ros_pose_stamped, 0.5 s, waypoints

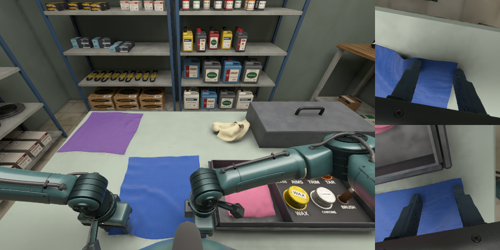R 295 -36 14, 0 1 -100, -100 0 0, 46. L 282 206 14, 0 0 -100, 7 100 0, 46. Base. Head 0 40. Camera 114 0 545, 77 0 -64, 0 -100 0
right_pose: {position: {x: 0.2951, y: -0.0360, z: 0.0139}, orientation: {x: -0.706, y: 0.709, z: 0.004, w: 0.006}}
right_gripper: {position: 0.0455}
left_pose: {position: {x: 0.2816, y: 0.2056, z: 0.0142}, orientation: {x: -0.034, y: -0.999, z: 0.001, w: 0.000}}
left_gripper: {position: 0.0461}
base: {forward: 0.0000, left: 0.0000, turn_left: 0.000}
head: {pan: 0.000, tilt: 0.697}

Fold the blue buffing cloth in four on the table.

right_pose: {position: {x: 0.2947, y: -0.0363, z: 0.0383}, orientation: {x: -0.706, y: 0.709, z: -0.002, w: 0.007}}
right_gripper: {position: 0.0457}
left_pose: {position: {x: 0.2829, y: 0.2056, z: 0.0398}, orientation: {x: -0.037, y: -0.999, z: 0.000, w: -0.005}}
base: {forward: 0.0000, left: -0.0004, turn_left: 0.001}
head: {pan: 0.000, tilt: 0.698}
